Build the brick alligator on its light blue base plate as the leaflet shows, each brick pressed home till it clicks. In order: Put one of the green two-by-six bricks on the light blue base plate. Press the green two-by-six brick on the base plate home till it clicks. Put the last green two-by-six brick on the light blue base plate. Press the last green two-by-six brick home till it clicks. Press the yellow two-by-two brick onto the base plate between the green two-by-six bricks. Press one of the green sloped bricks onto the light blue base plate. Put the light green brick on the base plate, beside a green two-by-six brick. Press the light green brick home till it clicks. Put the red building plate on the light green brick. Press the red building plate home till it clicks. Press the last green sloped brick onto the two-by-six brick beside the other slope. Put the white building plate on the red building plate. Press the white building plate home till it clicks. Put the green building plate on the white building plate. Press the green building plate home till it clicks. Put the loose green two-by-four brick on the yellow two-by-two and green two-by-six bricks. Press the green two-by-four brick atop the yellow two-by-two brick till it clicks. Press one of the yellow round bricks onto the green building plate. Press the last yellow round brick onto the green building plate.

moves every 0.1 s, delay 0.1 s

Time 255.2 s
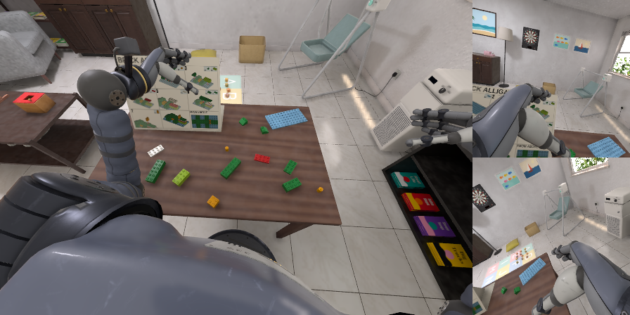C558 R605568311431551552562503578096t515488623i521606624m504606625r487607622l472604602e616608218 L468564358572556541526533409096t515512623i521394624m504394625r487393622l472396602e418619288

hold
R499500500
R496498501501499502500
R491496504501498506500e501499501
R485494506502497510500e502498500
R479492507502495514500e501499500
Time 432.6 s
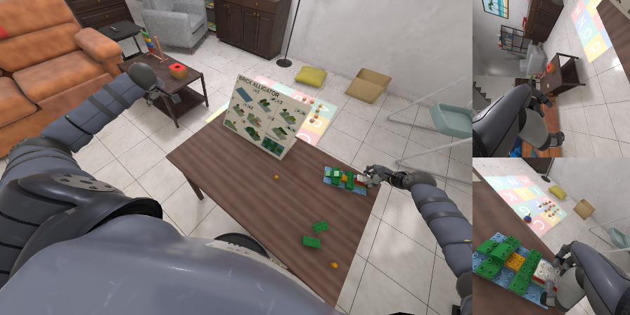C558 R651672324488599498536506593016t517525607i517567608m506545563r490542556l478542551e622597231 L413609389443582510482500402034t515487624i515420625m506456574r490460566l479461559e387580297

R503506499
R500502500
R500501500
hold
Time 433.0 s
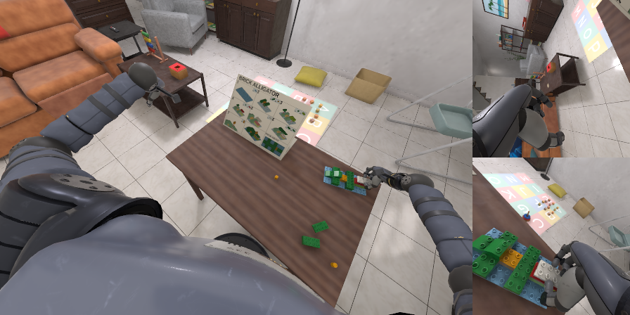C558 R652674324489599498537507593016t517525607i517567608m506545563r490542556l478542551e621598234 L413609389443582510482500402034t515487624i515420625m506456574r490460566l479461559e387580297

hold
R499502500500500501500
R498504500
R498505500
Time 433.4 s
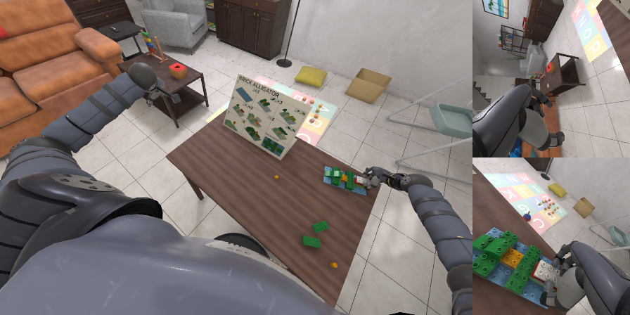C558 R652675324488599497537507593016t517525607i517567608m506545563r490542556l478542551e621599234 L413609389443582510482500402034t515487624i515420625m506456574r490460566l479461559e387580297

R500505500
R501503501
R500502501
hold
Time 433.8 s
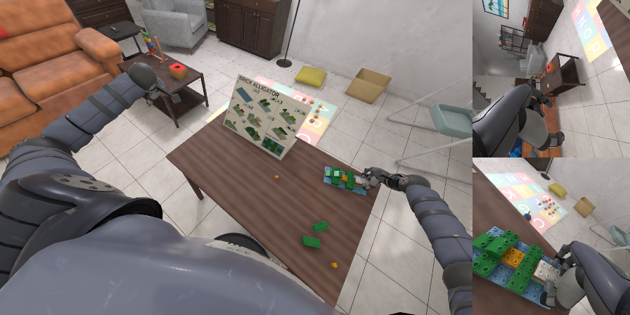C558 R652676325488599497537507593016t517525607i518567608m506545563r490542556l478542551e620599235 L413609389443582510482500402034t515487624i515420625m506456574r490460566l479461559e387580298

R499503499
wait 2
R500502499t500503499i501496499
R500501499t500500501i500499500
R500501500t500498500i500501500
R500500500t499497501i499503500
R500495500t499495501i499504500
R500490501501500499500t499493500i499509500m500499503r500499502l500499501
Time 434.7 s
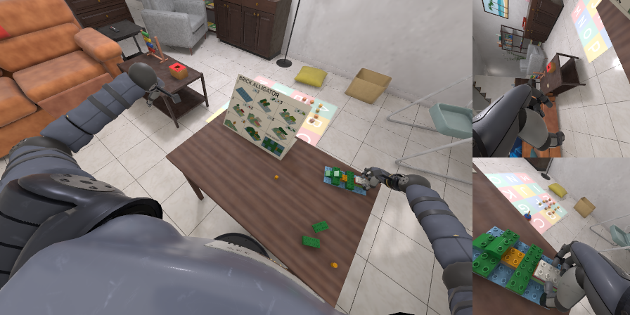C558 R652676325488599497537507593019t517523607i517569608m506545563r490542556l478542551e620599235 L413609389443582510482500402034t515487624i515420625m506456574r490460566l479461559e387580297

R503488507505500495500t498489505i498513505m500500506r500497503l501498504
R506488513509500491500t499492504m500500506r500499506l500499503
R506490517511499489500m500500506r500499504l501498505
R505494516510499489500t500498501i500501501m500499505r500500503l500500503
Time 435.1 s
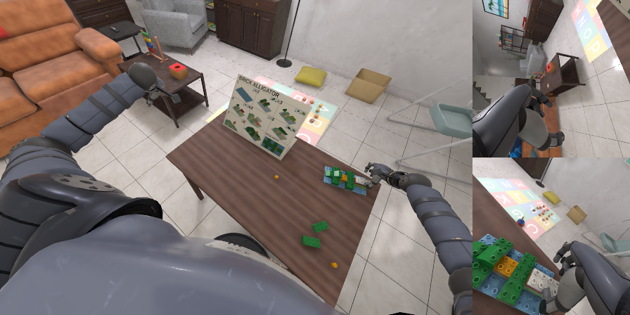C558 R654671329497600507537495593036t515512612i515582613m506544569r490540561l478541554e621599233 L413609389443582510482500402034t515487624i515420625m506456574r490460566l479461559e387580298

R502497510506500493500m500499504r500500502l500500503
Rm500500503r500500502l500500502
R501500500501500499500r500500502
Rr500500502
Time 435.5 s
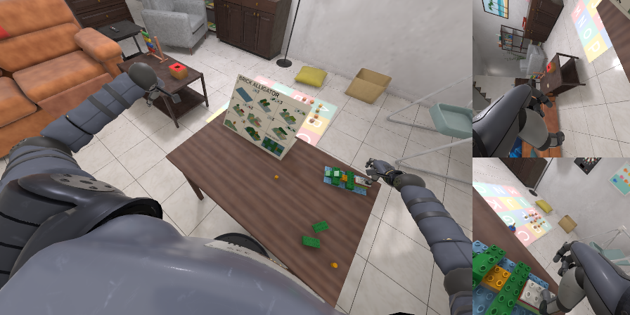C558 R655670333505599514535485592037t515511612i515582613m506543574r490540564l478540558e620600232 L413609389443582510482500402034t515487624i515420625m506456574r490460566l479461559e387580297

Rr500500502l501500501
hold
R500502500l500499501
R500505500l500499501
R500507500
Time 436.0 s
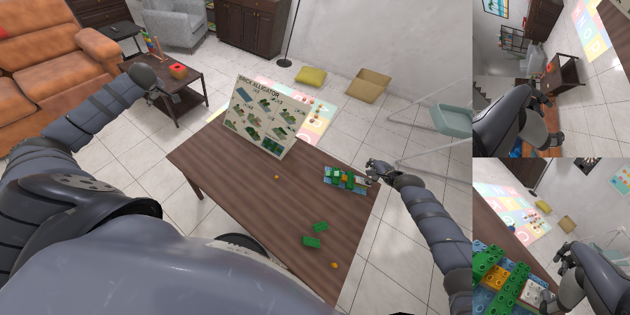C558 R655670333506599514535484592037t515511612i515582613m506544574r490540566l479540559e620601232 L413609389443582510482500402034t515487624i515420625m506456574r490460566l479461559e387580297

R500507500
R500510500
R500514499
R500518499t500500501
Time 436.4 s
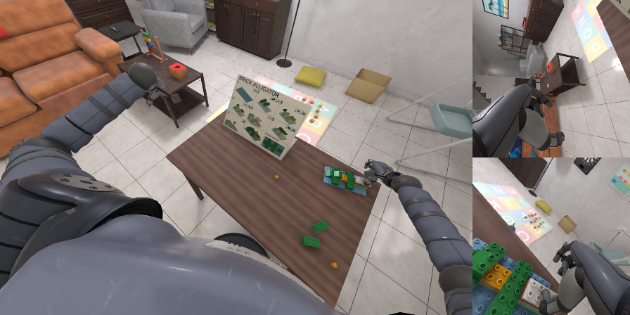C558 R656672333506599515535484592036t515511611i515582613m506544574r490540566l479539560e619601234 L413609389443582510482500402034t515487624i515420625m506456574r490460566l479461559e387580298

R500521499
Rt500499502
hold
hold
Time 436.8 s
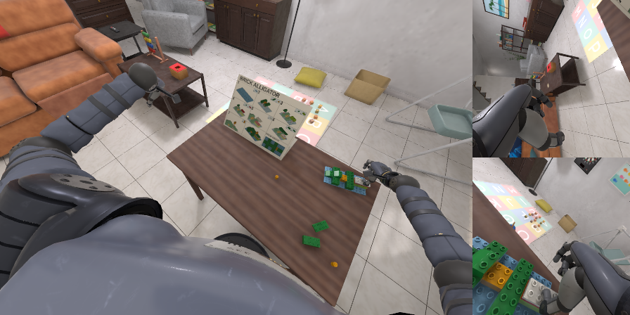C558 R657674334506599513536485592036t515512611i515582613m506544574r490540566l479539560e620602237 L414609389444582510482500402034t515487624i515420625m506456574r490460566l479461559e388580298

Rt501499503
R500516499t501500501i501496494
R500505499501500500500t500501500i501495494
R500494499500500500500i500495495
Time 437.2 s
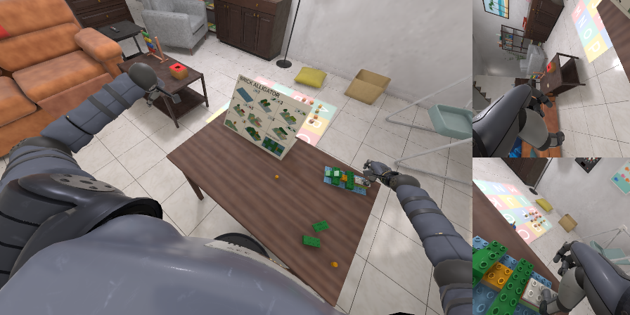C558 R657674334506599512536486592034t515512611i516579610m506544574r490540566l479539560e619601237 L414609389444582510482500402034t515487624i515420625m506456574r490460566l479461559e388580298

R498486498501499500500t500503500i499499502e509493488
R493482494501498500500t501509499i500495502m500500498r500501498l500501498
R482482484500495500500t502515495i502489497m500500497r500500497l501500497
R473484476499492500500t502518493i503485492m500500497r500500497l501500497
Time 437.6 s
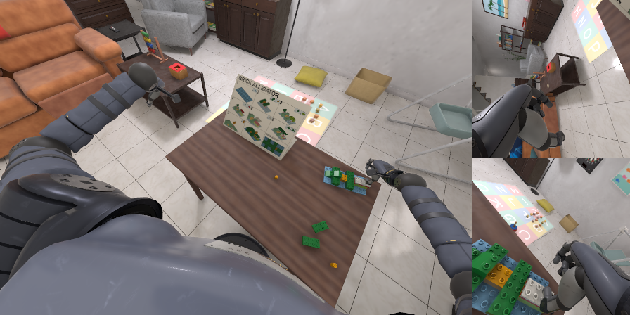C558 R652667330505599512532487594022t516521610i516572609m506544572r490540564l479539558e623599228 L413609389443582510482500402034t515487624i515420625m506456574r490460566l479461559e387580298

R468488471498490501500t500496498i500503499m500500502r500500502l500500501
R464491468498489501500t500491499m500500502r500500502l500500502
R462494466497488501500t500489501m500500502r500500502
R461497465497488501500t500496500i499504501m500500501r500500501l500500501
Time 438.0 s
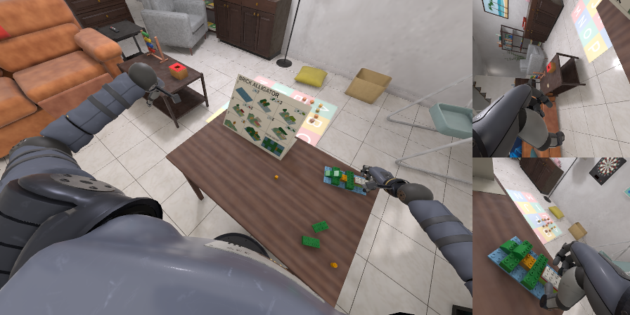C558 R639663318504599510519489598024t516520607i517574607m506544573r490540565l479539559e626595215 L413609389443582510482500402034t515487624i515420625m506456574r490460566l479461559e387580297

R460500465497488501500
R460502466497488501500
R461504466497488501500
R462505466497488500500
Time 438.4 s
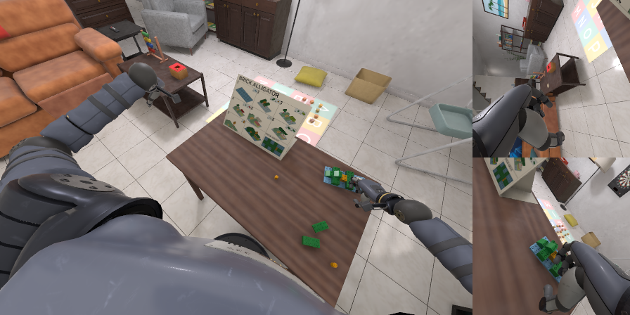C558 R622663303502600506501493600027t516518607i516576608m506544574r490540566l478539559e629589203 L413609389443582510482500402034t515487624i515420625m506456574r490460566l479461559e387580297

R462508466497488500500
R462511467498488501500
R463514467498489501500
R465518469497490501500
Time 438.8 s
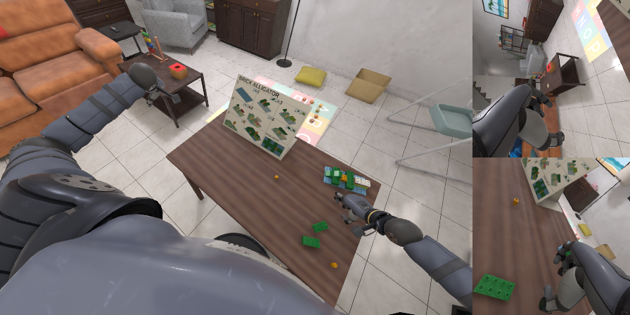C558 R605667288501600503484497599027t516518607i516576608m506544574r490540566l478539559e629584195 L413609389443582510482500402034t515487624i515420625m506456574r490460566l479461559e387580297

R470524473497491501500
R476528479498492500500
R485525487499495500500
R493519494
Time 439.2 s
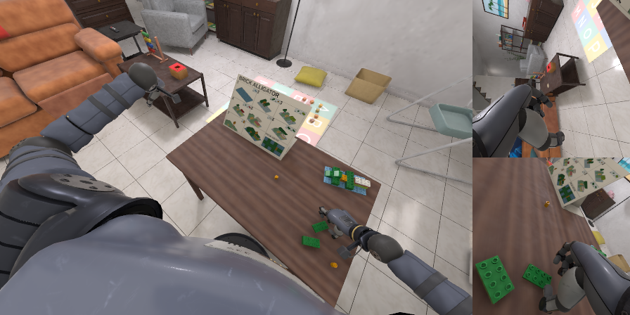C558 R593678277500600500471500596027t516518607i516576608m506544574r490540566l478539559e627587191 L413609389443582510482500402034t515487624i515420625m506456574r490460566l479461559e387580297

R498510498
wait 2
R500500500
R500501500
R500506500
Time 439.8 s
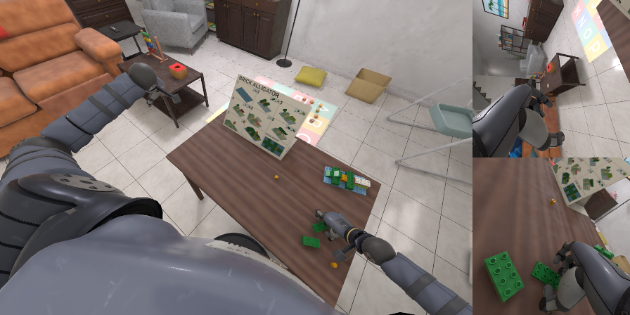C558 R592681276500600500471500596027t516518607i516576608m506544574r490540566l478539559e625590191 L413609389443582510482500402034t515487624i515420625m506456574r490460566l479461559e387580297

R499510500
R499509500
R500507500
R500504500
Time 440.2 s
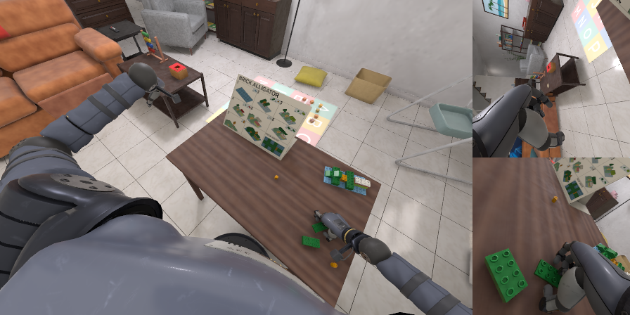C558 R592685276500600500471500596027t516518607i516576608m506544574r490540566l478539559e624592192 L413609389443582510482500402034t515487624i515420625m506456574r490460566l479461559e387580297

R500502500
hold
hold
Rt501506500i501495500
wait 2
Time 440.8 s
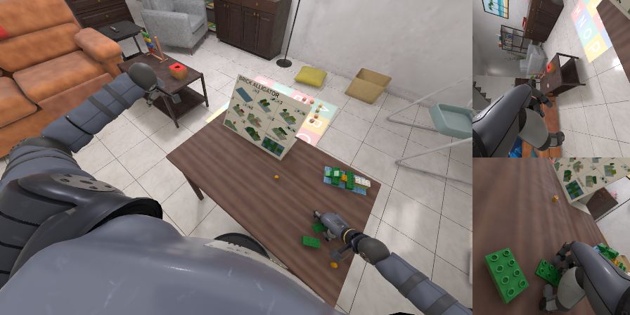C558 R592685276500600500471500596025t516519607i516575607m506544574r490540566l478539559e624593192 L413609389443582510482500402034t515487624i515420625m506456574r490460566l479461559e387580297

R500501500i500495500
hold
Rt499497500i500495501
Rt499495500i500498501
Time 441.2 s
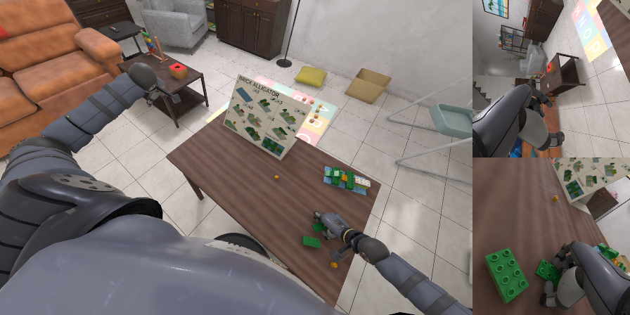C558 R592686276500600500471500596017t517523607i517569607m506544574r490540566l478539559e624593192 L413609389443582510482500402034t515487624i515420625m506456574r490460566l479461559e387580297

Rt500501499i500498499m500500499
Rt501507498i501496498m500500497r500500497l501500498
Rt501510498i501494497l501500497
Rm500500497r500500497
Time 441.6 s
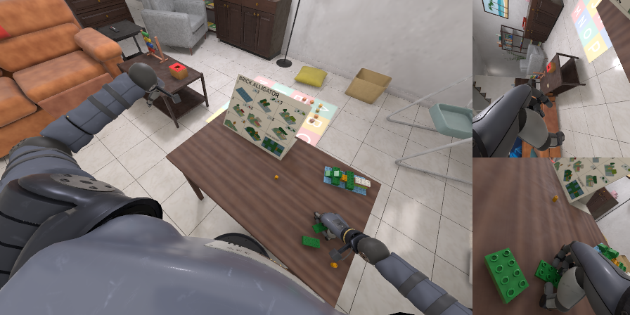C558 R592686276500600500471500596017t517523606i517566607m506544573r490540565l479539559e624593192 L413609389443582510482500402034t515487624i515420625m506456574r490460566l479461559e387580297

Ri501493498m500500497r500500497l501500497
Rm500500497r500500497
Rm500500497r500500497l500500498
Rm500500497r500500497l500500498
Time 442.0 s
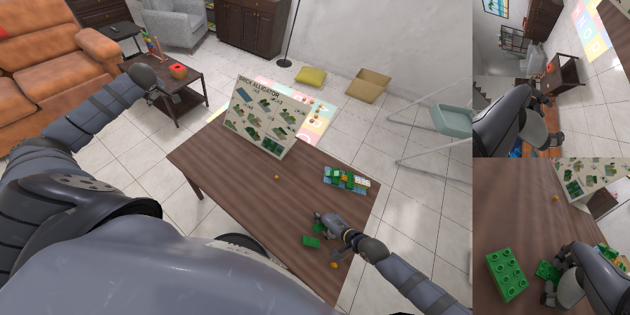C558 R592686276500600500471500596016t517524607i517567607m506544569r490540561l479539555e624593192 L413609389443582510482500402034t515487624i515420625m506456574r490460566l479461559e387580298

hold
Rm500500497r500501498l500501498
hold
hold
Ri501493497m500501498r499501499l500501499
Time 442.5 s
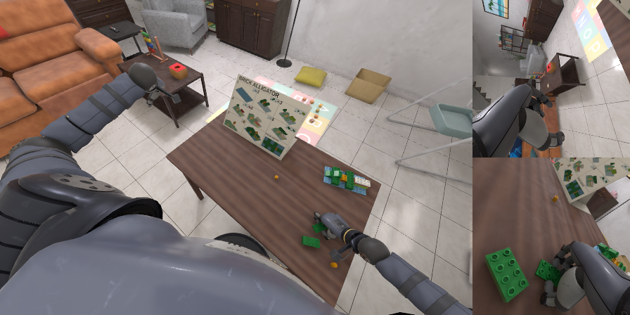C558 R592686276500600500471500596015t517525607i517567608m506544565r490541558l479540552e624593192 L413609389443582510482500402034t515487624i515420625m506456574r490460566l479461559e387580298

R500499500
R500496500
R500493501i501492497r500501499l500501499
R500491500
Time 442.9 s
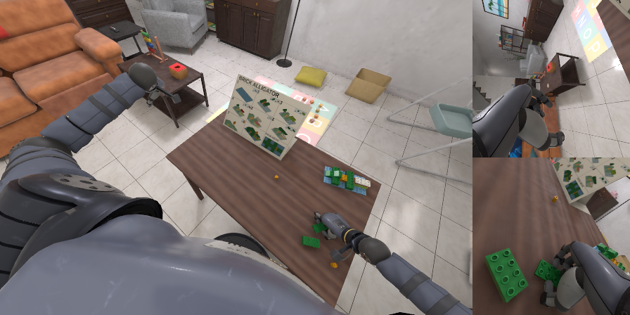C558 R592684276500600500471500596016t517525607i517567608m506545563r490541557l478541552e624592192 L413609389443582510482500402034t515487624i515420625m506456574r490460566l479461559e387580297

R500492500
hold
hold
hold
R501493501
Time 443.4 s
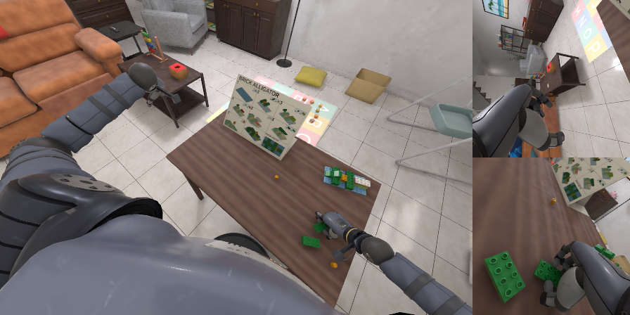C558 R592682276500600500471500596016t517525607i517567608m506545563r490542556l478542551e625591191 L413609389443582510482500402034t515487624i515420625m506456574r490460566l479461559e387580297

R503486502
R508480506500502500500
R514477512499505501500
R522477519499508501500
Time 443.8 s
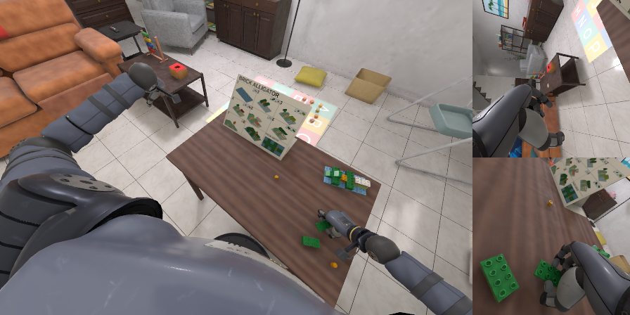C558 R594677277500600500472500596016t517525607i517567608m506545563r490542556l478542551e627587191 L413609389443582510482500402034t515487624i515420625m506456574r490460566l479461559e387580297

R530479524499509501500
R536482528499511502500
R540485531498512502500
R541489533498513501500
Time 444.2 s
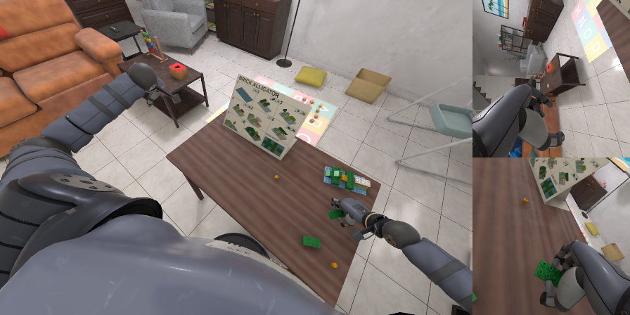C558 R606668287498600498485501599016t517525607i517567608m506545563r490542556l478542551e630584195 L413609389443582510482500402034t515487624i515420625m506456574r490460566l479461559e387580297

R542493534499513501500
R542496533499513501500
R543498534498513501500
R543501534498514501500
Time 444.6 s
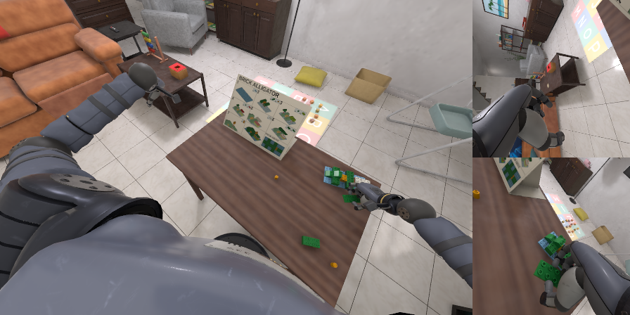C558 R624664302495600496505504600016t517525607i517567608m506545563r490542556l478542551e630588205 L413609389443582510482500402034t515487624i515420625m506456574r490460566l479461559e387580297

R542503533499514501500
R539507531499512501500t499506497r500501499
R536510528499511501500
R529512522499509500500
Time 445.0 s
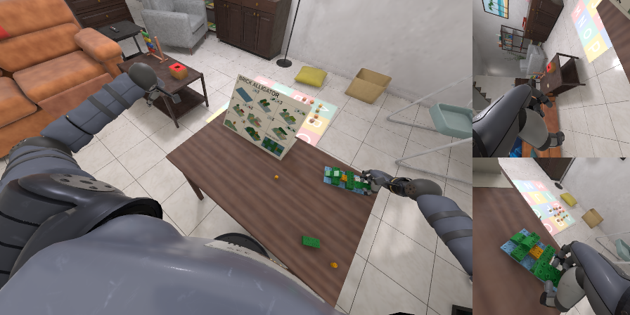C558 R642665316491599495524507597016t517525607i517567608m506545563r490542556l478542551e627594220 L413609389443582510482500402034t515487624i515420625m506456574r490460566l479461559e387580297

R521514516499507499500
R513514510500504499500
R507512505500502499500
R503507501
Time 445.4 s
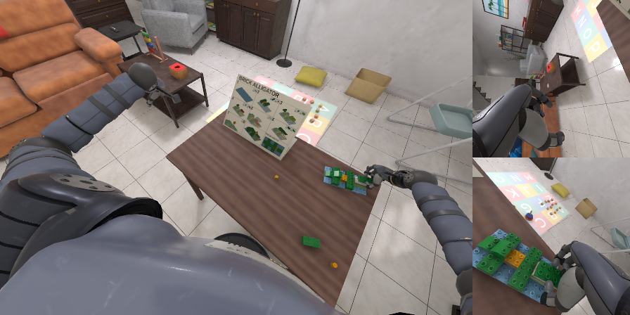C558 R652672324489599495535509593016t517525607i517567608m506545563r490543556l478542551e622598234 L413609389443582510482500402034t515487624i515420625m506456574r490460566l479461559e387580297

hold
hold
R501500500
hold
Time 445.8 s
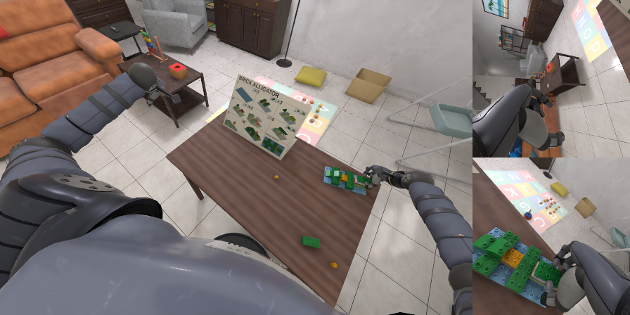C558 R652673325490599495535509593016t517525607i517567608m506545563r490543556l478542551e621598234 L413609389443582510482500402034t515487624i515420625m506456574r490460566l479461559e387580297

hold
R500501500501501501500
R499502500502502501500
R499502500
